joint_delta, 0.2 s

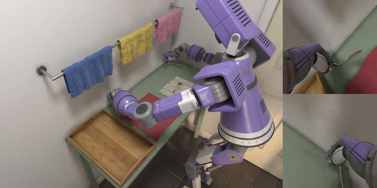R joints 53 31 -16 64 40 -49 -7, 632 -345 51, 12 1 -99, 99 8 12, 0, tips 15 40 124, 24 55 125, 7 57 125, -10 42 56. L joints 73 44 -68 67 68 -36 1, 621 267 50, 5 -2 -100, -94 34 -5, 0, tips 15 -35 124, 23 -50 125, 6 -49 125, -10 -43 56. Torso joints 482. Base. Camera -116 832 972, 49 -55 -68, -76 -65 -2

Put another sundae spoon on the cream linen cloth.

R491509504527499486512499t501506498i499496498m500497499r500500500 L501512502523493491514500t500494498i499503499m500503498r500500500
